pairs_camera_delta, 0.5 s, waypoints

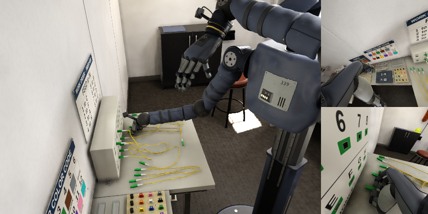R -174 155 1447, -39 77 50, 4 -53 84, 0, tips 18 35 106, 20 55 108, 6 44 64, -10 41 57, -22 41 52. L 103 -84 723, 5 85 53, 84 -32 44, 96, tips 15 12 123, 21 -106 124, 4 -106 125, -13 -107 122, -28 -104 102. Base. Camera 1787, -5 -85 -53

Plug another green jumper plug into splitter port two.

R: position x=+0 y=-1 z=+0 grip=+1 thumb thumb_x=+1 thumb_y=+8 thumb_z=-4 index index_x=+1 index_y=-9 index_z=-5 middle middle_x=+0 middle_y=+0 middle_z=-1 ring ring_x=+0 ring_y=+2 ring_z=-2 little little_x=+0 little_y=+1 little_z=-2 | L: position x=+0 y=+0 z=+0 | base forward=+0 left=+0 turn_left=+0.0
